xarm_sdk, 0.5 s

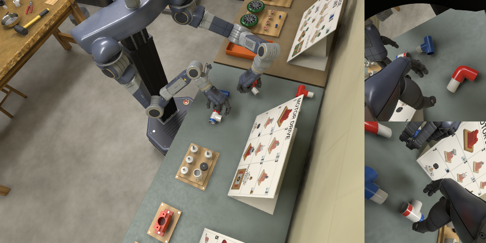R 447 33 72, 10 -25 -96, 93 36 0, 77, tips 15 1 125, 24 93 125, 6 93 125, -10 40 66, -21 39 60. L 502 216 104, 26 16 -95, 65 70 30, 56, tips 15 -11 124, 24 -83 125, 6 -83 125, -10 -40 66, -21 -39 60. Base. Camera 886 -389 1072, -45 22 -87, 68 72 -16
right.set_servo_cartesian([446.9, 33.3, 71.9, 179.8, 15.8, 111.2])
right.set_gripper_position(679)
right.move_thumb(15.2, 1.1, 124.7)
right.move_index(23.6, 92.9, 125.5)
right.move_middle(6.1, 92.7, 125.4)
right.move_ring(-9.6, 40.3, 65.9)
right.move_little(-20.9, 39.3, 59.7)
left.set_servo_cartesian([502.5, 215.5, 104.5, 162.7, 4.3, 135.7])
left.set_gripper_position(500)
left.move_thumb(15.0, -11.3, 124.4)
left.move_index(23.7, -82.7, 125.3)
left.move_middle(5.9, -82.7, 125.3)
left.move_ring(-9.7, -39.9, 66.2)
left.move_little(-21.2, -39.3, 59.6)
base.move(0.0, 0.0, 0.0)

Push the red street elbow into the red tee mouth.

right.set_servo_cartesian([446.7, 33.4, 71.9, 179.8, 15.8, 111.2])
right.set_gripper_position(680)
right.move_thumb(15.2, 1.3, 124.9)
right.move_index(23.6, 92.6, 124.7)
right.move_middle(6.1, 92.8, 125.4)
right.move_ring(-9.6, 40.4, 65.6)
right.move_little(-20.6, 39.3, 59.7)
left.set_servo_cartesian([451.0, 301.3, 78.8, 179.6, 15.6, 117.7])
left.set_gripper_position(502)
left.move_thumb(15.2, -11.1, 124.4)
left.move_index(23.7, -82.9, 125.3)
left.move_middle(5.9, -82.9, 125.3)
left.move_ring(-9.8, -40.0, 65.4)
left.move_little(-20.6, -39.3, 59.7)
